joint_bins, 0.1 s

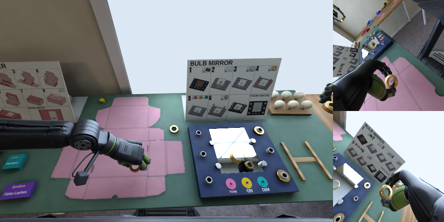R joints 78 106 -63 110 102 -67 -5, 357 -484 302, -1 1 -100, 98 19 -1, 37, tips 15 20 124, 23 73 125, 6 73 125, -10 44 56, -22 42 51. L joints 82 60 -113 135 77 -37 -21, 260 113 79, 1 1 -100, 6 100 1, 37, tips 15 -19 124, 24 -71 125, 6 -70 125, -10 -42 56, -22 -42 51. Torso joints 426. Base. Head 0 52. Camera 96 -1 609, 62 0 -78, 0 -100 0

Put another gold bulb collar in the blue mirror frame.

128 128 128 128 128 128 128 60 128 128 128 128 128 128 128 128 128 128 128 128 128 128 128 130 103 130 122 132 126 130 58 128 128 128 128 128 128 128 128 128 128 128 128 128 128 128 128 128 128 128 128 128
